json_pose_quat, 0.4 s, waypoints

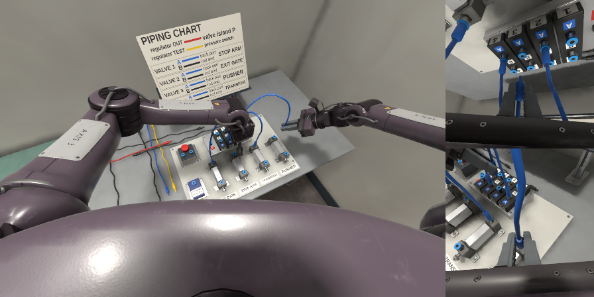R 539 -275 978, 25 70 -67, 94 -34 -1, 11. L 547 -71 973, 63 -5 -77, 9 100 1, 11. Base. Head 0 62. Camera 122 -3 1564, 47 0 -88, 0 -100 0
{"right": {"position": [0.539, -0.275, 0.978], "rotation": [0.234, -0.749, -0.524, -0.330], "gripper": 0.011}, "left": {"position": [0.547, -0.071, 0.973], "rotation": [0.338, 0.044, 0.940, -0.008], "gripper": 0.011}, "base": [0.000, 0.000, 0.000], "head": [0.001, 1.081]}

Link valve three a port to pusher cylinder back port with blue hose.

{"right": {"position": [0.543, -0.258, 0.939], "rotation": [0.231, -0.749, -0.524, -0.331], "gripper": 0.000}, "left": {"position": [0.546, -0.071, 0.942], "rotation": [0.340, 0.047, 0.939, -0.008], "gripper": 0.000}, "head": [-0.016, 1.080]}
